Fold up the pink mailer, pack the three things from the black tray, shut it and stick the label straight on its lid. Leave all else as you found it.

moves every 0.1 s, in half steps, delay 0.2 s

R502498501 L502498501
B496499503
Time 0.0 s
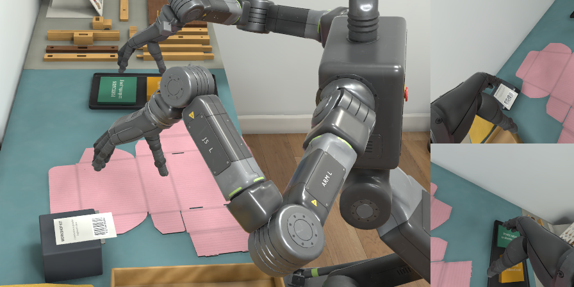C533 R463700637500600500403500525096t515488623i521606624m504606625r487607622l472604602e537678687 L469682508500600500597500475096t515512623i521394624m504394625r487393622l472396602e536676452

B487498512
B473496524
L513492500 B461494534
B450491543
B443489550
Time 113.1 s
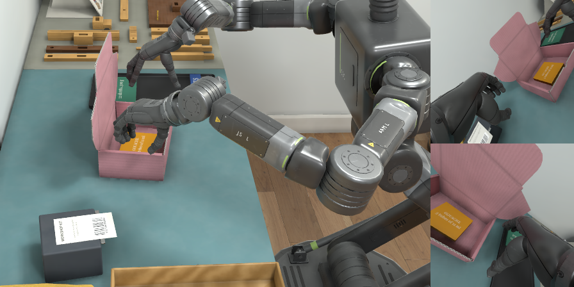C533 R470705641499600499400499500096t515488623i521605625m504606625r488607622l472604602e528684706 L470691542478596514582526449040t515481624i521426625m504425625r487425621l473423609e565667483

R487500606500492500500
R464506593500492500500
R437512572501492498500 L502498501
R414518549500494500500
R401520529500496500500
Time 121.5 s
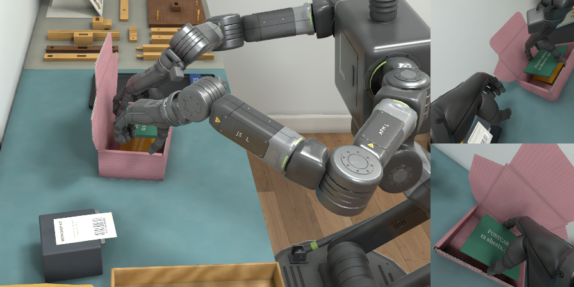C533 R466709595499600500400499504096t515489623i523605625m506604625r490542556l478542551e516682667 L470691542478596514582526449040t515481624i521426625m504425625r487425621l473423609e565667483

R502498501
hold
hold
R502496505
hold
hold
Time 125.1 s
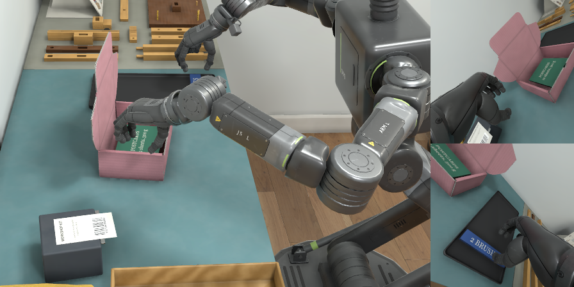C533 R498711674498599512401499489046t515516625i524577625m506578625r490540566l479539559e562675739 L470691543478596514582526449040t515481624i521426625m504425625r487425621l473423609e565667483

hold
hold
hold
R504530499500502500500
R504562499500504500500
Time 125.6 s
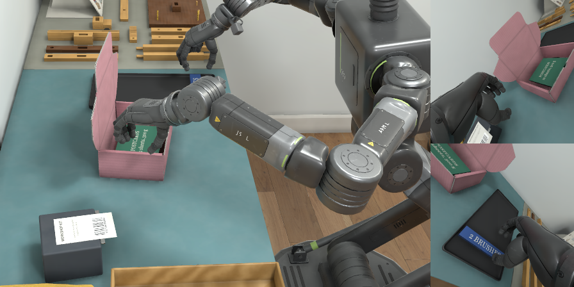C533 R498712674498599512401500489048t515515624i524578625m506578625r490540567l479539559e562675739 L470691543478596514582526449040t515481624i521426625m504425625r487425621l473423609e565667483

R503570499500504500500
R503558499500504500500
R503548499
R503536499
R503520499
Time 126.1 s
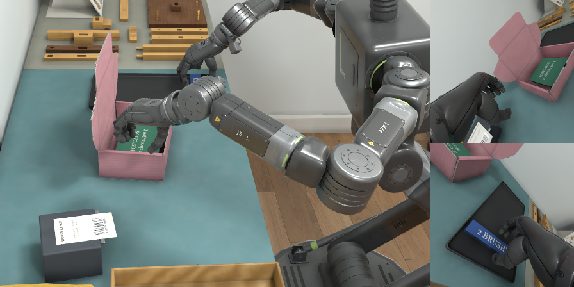C533 R498727673499599512400500492048t515515624i524578625m506578625r490540567l479539559e563680738 L470691543478596514582526449040t515481624i521426625m504425625r487425621l473423609e565667483

hold
hold
Rt500503500i500498500m500497500
Rt500509500i500492500m500492500
Rt500512500i500489500m500488500
Rt500512500i500489500m500489500
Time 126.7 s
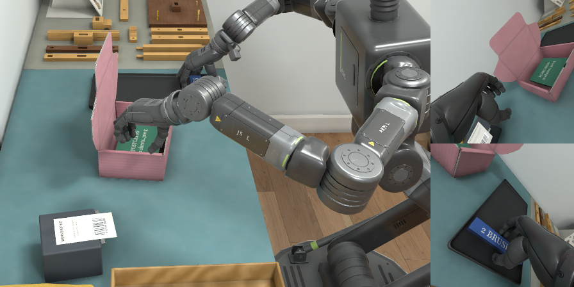C533 R498730673499599512400500492045t515517625i523577625m506576625r490540567l479539559e564681738 L470691542478596514582526449040t515481624i521426625m504425625r487425621l473423609e565667483

Rt500504500i500495500m500495500
Rt500501499i501500500m500499499r500500499
Rt501507498i500498499m500497498
Rt501512497i499496499m500494498r500500497l500500498
Rt501514497i499494499m500493498r500500497l500500497
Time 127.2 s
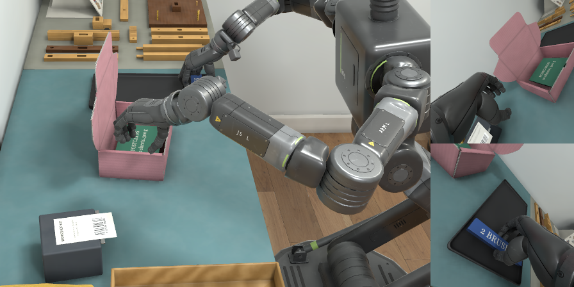C533 R498730673499599512400500492029t515524624i524569625m506568625r490540566l479539559e564681738 L470691542478596514582526449040t515481624i521426625m504425625r487425621l473423609e565667483

Rr500500497
R504498501i500493499m500492498r500500497l501501498
R504488501r500500497l501501498
R502472501t500512497r500500497l500501498
R501442496500502500500
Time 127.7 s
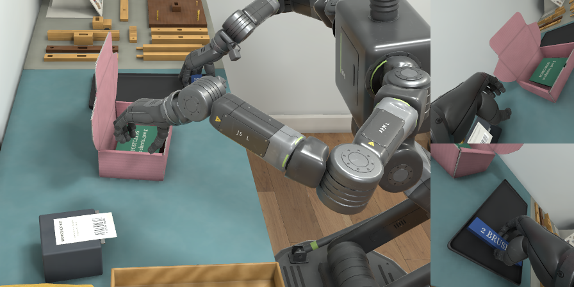C533 R498728673499599512400500492027t515526624i524568625m507568626r490540561l479540555e564680738 L470691543478596514582526449040t515481624i521426625m504425625r487425621l473423609e565667483

R500418487r500501497l500500498
R497406472500504500500e452488479
R489410458500506500500t501513497m499493497r500501498l500501498e430494463
R471436437500506500500e408508441
R455464421500506500500r500501499l500501499e398518423
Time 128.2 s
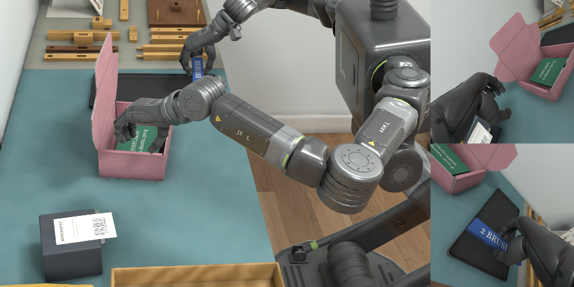C533 R497710668499599512400500495027t515525624i524568625m507568626r490541558l479541552e554678734 L470691543478596514582526449040t515481624i521426625m504425625r487425621l473423609e565667483

R446486412e402518411
R444494411500504500500e413514409
R444496411500506500500r499501499e424508406
R444498411e433504405
R444498411499504502500e443500407
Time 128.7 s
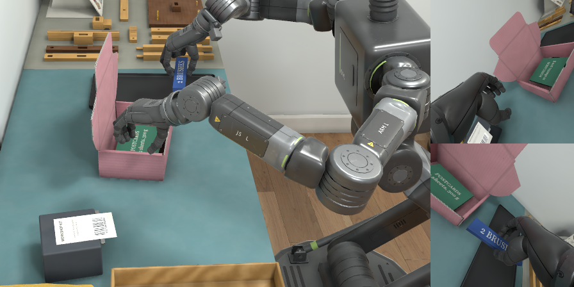C533 R482705643501599512400501501027t515525624i524568625m506568625r490542556l478542551e530682711 L470691542478596514582526449040t515481624i521426625m504425625r487425621l473423609e565667483

R446502410499504502500e450498405
R454502406499504502500e459494403
R464504403
R473508400
R480512398
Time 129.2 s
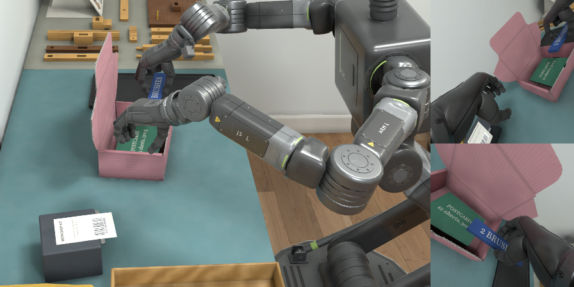C533 R469706617501599513400501504027t515525624i524568625m506568625r490542556l478542551e518680686 L470691542478596514582526449040t515481624i521426625m504425625r487425621l473423609e566666483

R484512397499500502500
R486510404
R493504440
R500500481
hold
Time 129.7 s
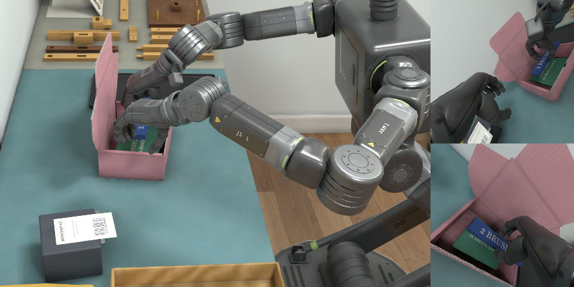C533 R466709595501599513400501504027t515525624i524568625m506568625r490542556l478542551e515680662 L470692542478596514582526449040t515481624i521426625m504425625r487425621l473423609e566667483

hold
hold
hold
R484516503e499498497
R471534505
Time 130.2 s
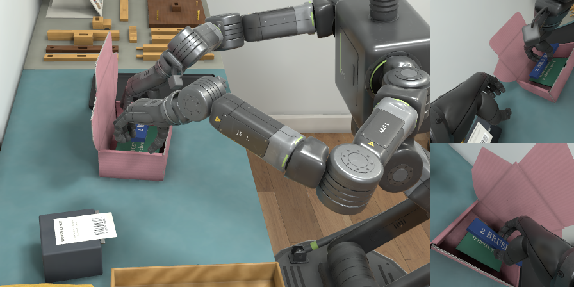C533 R466709595501599512400500504027t515525624i524568625m506568625r490542556l478542551e515680662 L470691542478596514582526449040t515481624i521426625m504425625r487425621l473423609e565667483

R477548505
R493554502
R501544503
R503526503t501510498i499496499m500495499
R503512503t500503500i500498500m500498500
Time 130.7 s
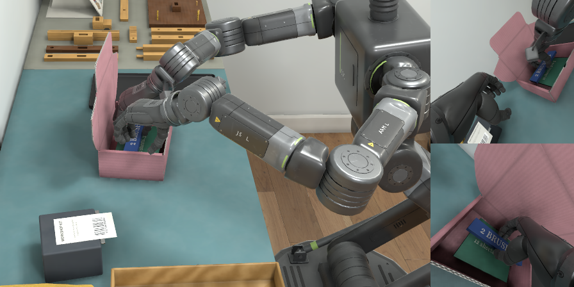C533 R462721596501599512400501503027t515525624i524568625m506568625r490542556l478542551e516685662 L470692542478596514582526449040t515481624i521426625m504425625r487425621l473423609e565667483

Rt500499500i500501500m500501500
Rt500499500
Rt500499500i500502500m500502500
Rt500498500i500503500m500503500
Rt500496500i500506500m500505500r500499501l500499501
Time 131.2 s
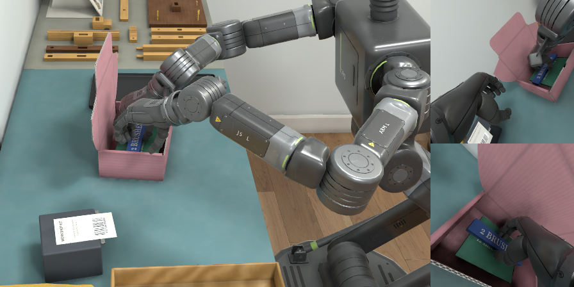C533 R462723596501599512400500504031t515523625i524569625m506569626r490542556l478542551e517686662 L470691542478596514582526449040t515481624i521426625m504425625r487425621l473423609e565667483

Ri500507500r501497503l500500503
Rr500499506l501498505
Ri500504500r500499505l500499503
R502492501i500502500l501498503 L499496502503498499500l500501500
R504464501r500500502l501499503 L486490504511490493500t501496500i500502500m500501500
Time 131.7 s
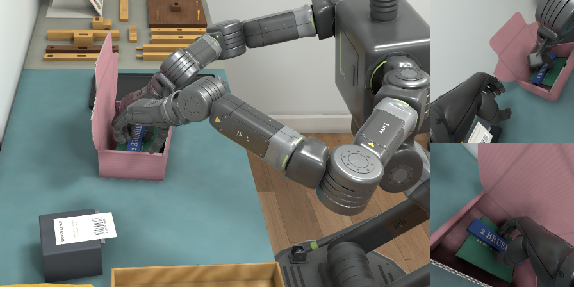C533 R462723596501599512400500504041t515519625i524576625m506574626r490540562l478540556e517686662 L470691542478596514582526449040t515481624i521426625m504425625r487425621l473423609e565667483

R508432501i500499500r500500502 L471484505522484486500t500499500i500501500m500502500r501501500
R512406502499500502500i500498500r500500502l500500502e489452496 L464480507529480484500t501495500i500502500
R511394504499500504500t500501499i500498500r500500502e488444498 L464482507530480485500t501488498i500506499m500504499r500502500l500502500
R504390506497498508500i500498500l500500501e489440501 L464482507529480484500t500499500i500501500m500501500
R499390508497498509500t500501500i500498500m500499500e491428508 L464482507529478484500t500495499i500504499m500503499r500502500l500502500
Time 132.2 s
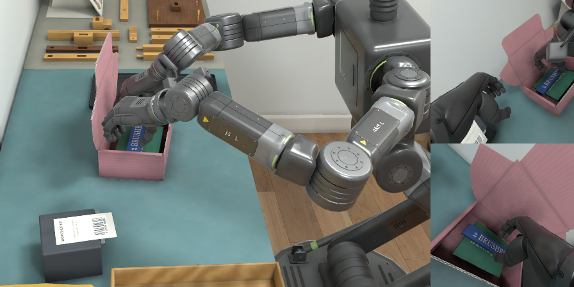C533 R463702596499599511400498503040t515520624i524575625m506574626r490540565l479539559e514677662 L462688544486594533592525468027t516472623i521431625m504429625r488427621l473425609e560667486

R495390509497498514500t500504500i500499500m500497499e495426509 L464482507529478484500t499505502i500498501m500500501
R492390510497496514500t500501500i500499500m500499499e499428510 L464482507530480485500t500503501i500500501m500501501r500502500l500502500
R493390508495496513500t500503500i500498500m500498500e502434507 L464482507530480485500t500499500i500501500
R490390509495496515500t500499500i500501500m500501500e504442506 L466484507529480483500t500501500i500501500r500502500
R480398510496494518500i500499500m500500501e505452504 L466484507529480484500t500501500m500501500
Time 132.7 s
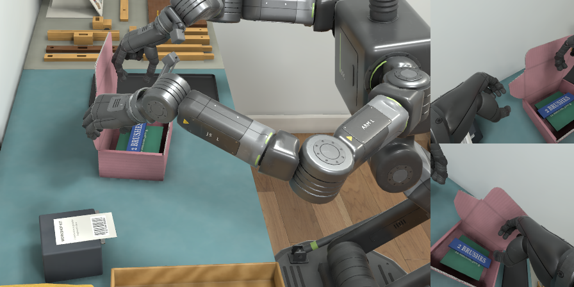C533 R461676597488599509401488501035t515522624i524573625m506572625r490540566l479539560e513658665 L453684545491584553598517490030t515475624i521431625m504430626r487429621l473427609e553667492

R463408510497494520500t500499500e506460502 L466484507529478484500r500502500l499502500
R437434510498492525500i500499500e503476499 L466486507529478484500t500495499i500502499m500502499r500501500
R422458507498492525500m500500499e503490499 L468484506526480486500t500499500i500501500m500501500l500501500
R444482508499494516500 L480490504518488491500t500495499i500503499m500502499
R479492506499498508500 Lt501489498i500507499m500504499
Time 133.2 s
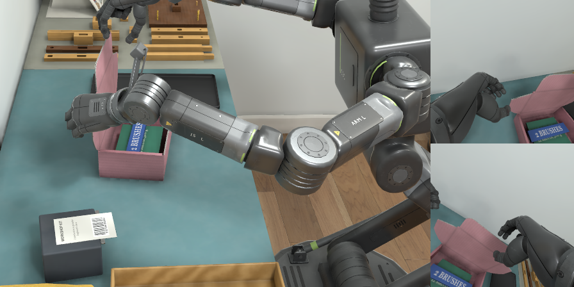C533 R448656599469595505405469495035t515521624i524572625m506572626r490540566l479539560e515649665 L444680547490569572599502512026t515473624i521432625m504431625r488431621l472429609e547667498

Lt500502500i500499500m501500500
Lt500505501i500497501m500499501
hold
R501500503 Lt500503501
R501500503 L501498504
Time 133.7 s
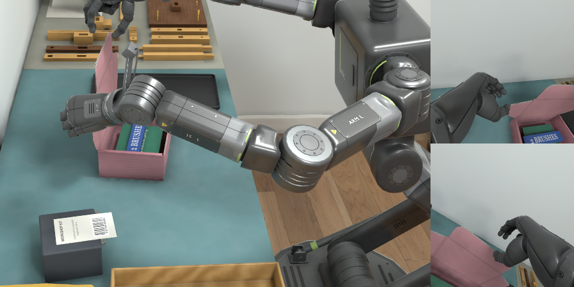C533 R445655599466594504406466495036t515521624i524572625m506572625r490540566l479539560e515649665 L443679547490567574599500513026t515473624i521432625m504432625r488431621l473429609e546667498

R501500503
L502496505
hold
hold
hold
R503514503
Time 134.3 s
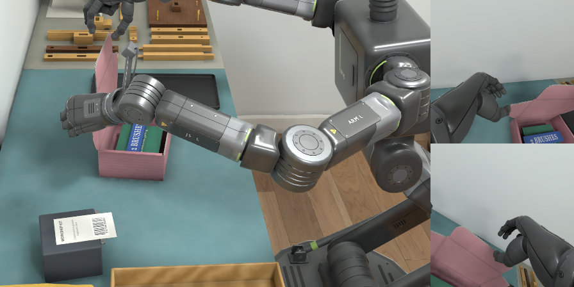C533 R444655599466594504406466495036t515521624i524572625m506572625r490540566l479539560e514649665 L442680548490567574599500513028t515475624i521432625m504432626r488431621l473429609e546667498

R504528501t500508499i500496500m500497500r500500499l500500499
R504536501t500502500i500498500m500499500r500500501l501500500
R504536501t500504500i500495500m500496500r500500501
R504536501t500502500i500496500m500496500l500500501
R503532503t500503500i500495500
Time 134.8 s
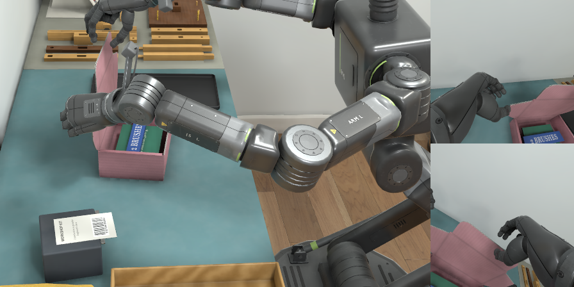C533 R445663599466594504406466495029t515525624i524569625m506570625r490540566l479539559e514654667 L442680548490567574599500513028t515475624i521432625m504432626r488431621l473429609e546667498

R503518503t500503500m500496500
Rt500507498i499496499m500497499r500500499l500500499
Rt500500501i500499500m500499500r500501500
Rt500502500i500498500m500499500r500500499
Rt501512496i499494498m500494498r500500498l501501498
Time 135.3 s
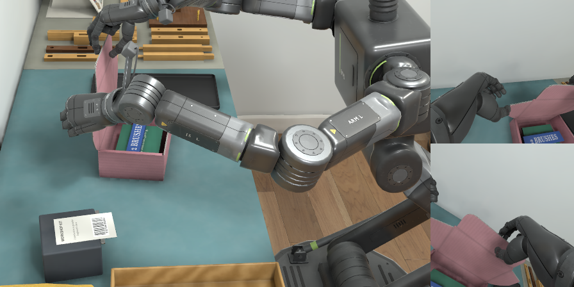C533 R445667599466594504406466495018t515530624i523563625m506565625r490540566l478539559e514657668 L442679548490567574599500513028t515475624i521432625m504432626r488431621l473429609e546667498

Rt500503500i500497500m500497500r500500501l501500501
Rt499500501i501498501m500497501r500500501
Rm500498502l500500501
Rt500501501i500496500m500496501
Rt500503501i500495500m500495500
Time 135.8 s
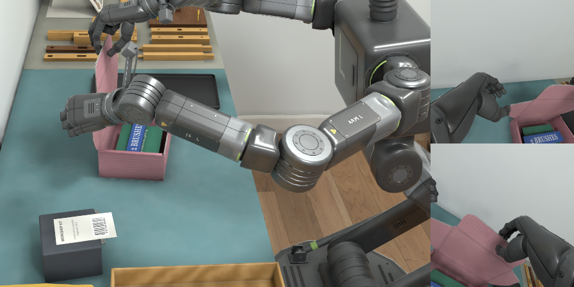C533 R445667599466594504406466495010t515534624i524559625m506560625r490540566l479539560e514657668 L442680548490567574599500513028t515475624i521432625m504432626r488431621l473429609e546667498

Rt500504500i500495500m500495500
Rt500505500i500495500m500495500
Rt500505500m500495500
Rt501509497i498495498m500496498r500500499
Rt503522490i497489494m499491494r500500497l500500498
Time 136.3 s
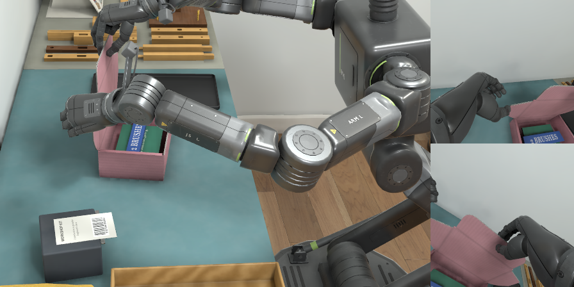C533 R445667599466594504406466495001t515537625i525554626m506553626r490540566l479539559e514657668 L442680548490567574599500513028t515475624i521432625m504432626r488431621l473429609e546667498

Rt504533483i496483492m498486491
Rt504532483i496483492r500500497l501500497
R506498502499498504500t503532483i493483492m497486491r500500497
R516506501499498516500m496486492r500500497l501501498
R528514503500498530500r500500497l500500498
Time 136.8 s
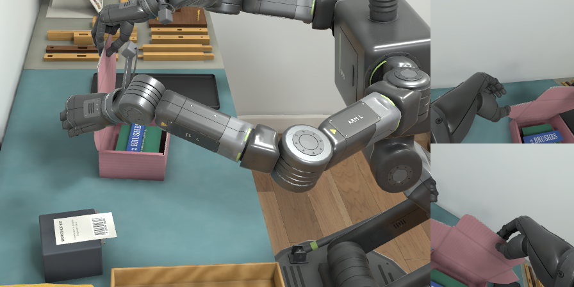C533 R445667599465594504406466494000t516540624i525553625m509552625r490540562l479539556e514657668 L442680548490567574599500513028t515475624i521432625m504432626r488431621l473429609e546667498

R535520503500498536500t504531484i495482492m497485491r500500497l500500498
R530526504500498538500e503532533
R528532505500498538500i496481491r500501498l500501498e505532529
R526534505498498535500e505536523
R522540503499498534500t504528485i497479490m498483490r500501498l500501498e504540518
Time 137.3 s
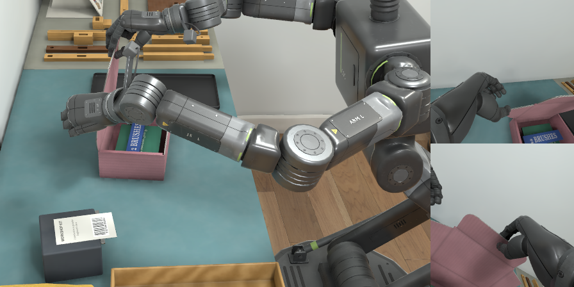C533 R453669598434575501425434493000t515543623i523555626m506554625r490540558l479540553e514664677 L443679548490567574599501513028t515475624i521432625m504432626r488431621l473429609e546667498

R518546502501498534500t504529484i496481491m498484491r499501499e504542512
R512552502501500534500e505544510
R506556502501498534500r500501499l500501499e506546506
R497552501501498534500e505544504
R495548502500498536500e506542500
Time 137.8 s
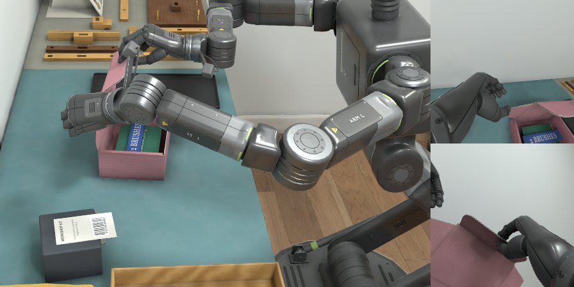C533 R456676599413549499451413494000t517542623i525554626m509554625r490542556l478542551e516673680 L442680548490567574599500513028t515475624i521432625m504432626r488431621l473429609e546667499

R493548502500498536500t503531483i495483492r499501500e506540496
R489548502501498534500e507538492
R483550500501498534500e507538486
R483548500500496530500t501525489i494487495m496487494
R492532499502498511500t500509497i497496499m498495498 L499500502
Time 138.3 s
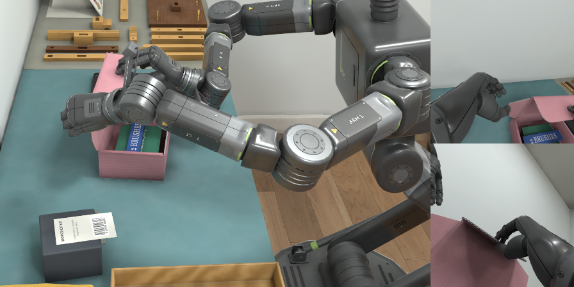C533 R453683599401514498486401496000t518540624i528554625m510555625r489543556l478542551e517682678 L443679548490567574599501513028t515475624i521432625m504432626r488431621l473429609e546667499

R503512499503500491500t499500500i499500500m500499500
R509496499502500482500t500499499i500500499m500500499
R511486498502500482500t500501499i500498499m500498499
R513480498501500484500t500501499i500499499m500499499
R520478503500500481500t500497500i500502499m501503499
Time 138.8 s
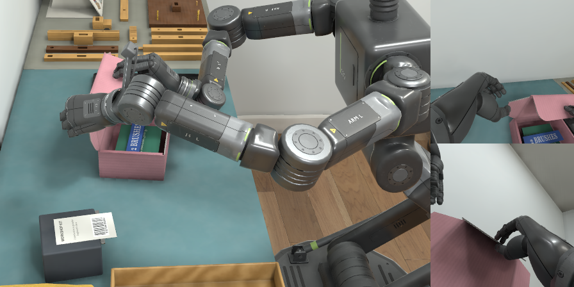C533 R453683599402518497482402495003t517538624i528556626m510556625r489543556l478542551e517683679 L442680548490567574599500513028t515475624i521432625m504432626r488431621l473429609e546667499

R539472509493504477500t499490500i498510499m500510499r500500503l500499501e497484509
R559464514484506471500t499495500i498505499m498506500l501497503e498486506
R566460518481508468500t499493501i497507500m498506501r500499504l500499504e497486501
R562462523481508468500i497504500m497503501r501498506l500499503
R545474535481504468500t499493500i498506500m498505500l501499505
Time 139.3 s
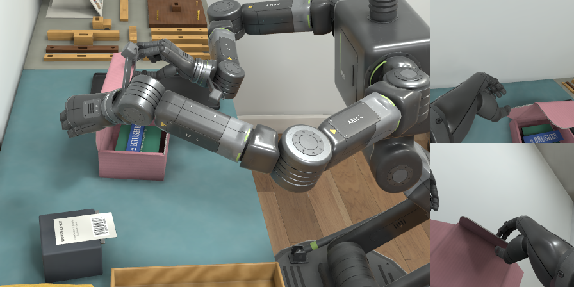C533 R466675602409542498458410506020t516530624i525565625m508565625r490542560l478540554e517679681 L442679548490567574599501513028t515475624i521432625m504432626r488431621l473429609e546667498

R522486546479500469500t499497500i499501500m499502500r500498503l501499504
R505496554476498471500t499497500i500501500m500502500r500500502l501500504
R494500559476496473500r500500502l500500502
R492502561475496474500e525506563
R491502563473496474500e528502567
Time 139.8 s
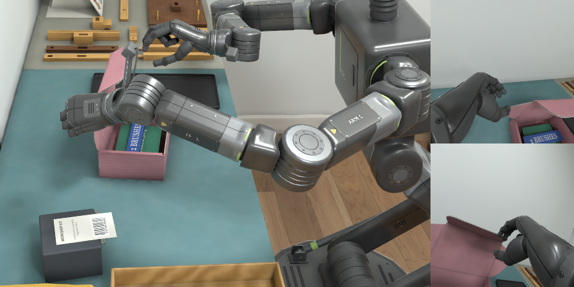C533 R470674612423562488436425520029t515525624i524569625m507569625r490540565l479539559e520681691 L442680548490567574599500513028t515475624i521432625m504432626r488431621l473429609e546667498

R490504560473496474500e532502566
R490504560476494473500t500501500
R490504560476494473500m500499500
R488506559475494474500
R483506556475494474500
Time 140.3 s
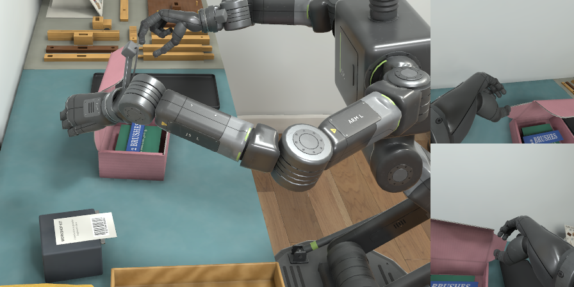C533 R468676629443575466418453532028t515525624i524569625m507569625r490540566l479539560e528682708 L442679548490567574599500513028t515475624i521432625m504432626r488431621l473429609e546667498

R476506551475492474500i500499500
R465508545475490474500
R457508538474486476500
R449510531474484478500e515496518
R440512526474484478500
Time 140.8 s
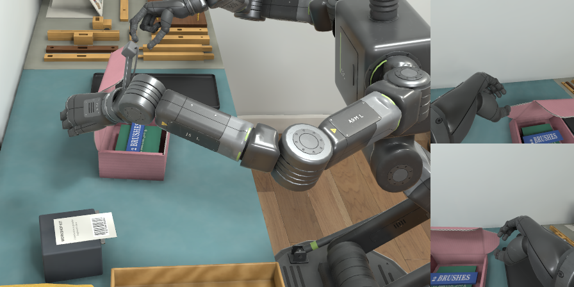C533 R461678639463576446408478532028t515525624i524568625m507568625r490540566l479539560e537682719 L442679548490567574599500513028t515475624i521432625m504432626r488431621l473429609e546667498

R435512522475482481500
R439510517476484483500
R464504511484490490500
hold
R503498499
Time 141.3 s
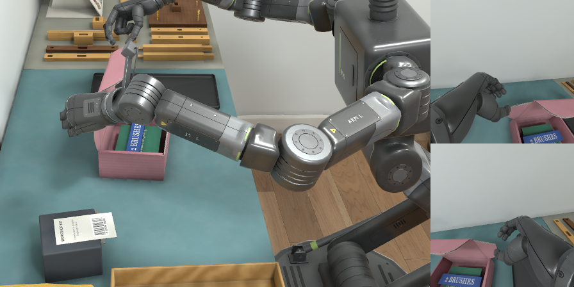C533 R446681644484567428402500521028t515525624i524568625m507568625r490540566l479539560e536682718 L442680548490567574599500513028t515475624i521432625m504432626r488431621l473429609e546667498

hold
R502502494t500502500i500499500m500498500 L503502503t500499500m500501500r500502500l500502500
R498518476501498498500t500504499 L511522525500496500500t500494499i500503499m500502499
R494536456501496498500t501510498i499497500m499496499r500500498l500501498 L516544546500494500500t500498500i500502500m500503500
R495540452500498500500t500502500i500497500m500498500r499500500l501500500 L515548549500494500500t500497500m500501500r500503500l500503500e503512497
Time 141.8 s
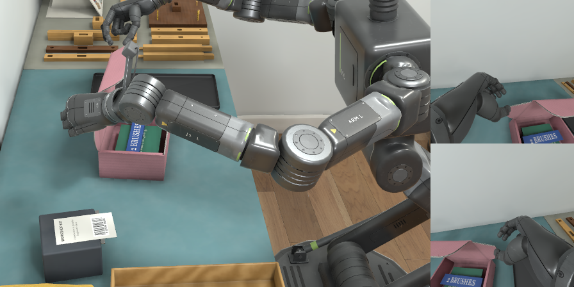C533 R446684640486567427402500520023t515528624i524567625m507566625r490540566l479539560e535683717 L443683552489567573599501515023t515471624i521434625m504433625r488433621l473431609e547668498

R500530462t500504499m500497499r500500499 L507536541t501491498i500504499m500503499
R503514480t499497501i500500501m500500501r500500501l500500501 L504516525t500501500i501500500m500501500
Rt500502500i500499500m500499500 Lt500494498i500504499m500503499
Rt501511497i499494498m500495498r500501498l500500498 Lt499504501i500499501m500500501
R502498501t500500501i500497500m500498500r500500501l501500500 Lt500498500i499500500m501500500r500504500l500504500
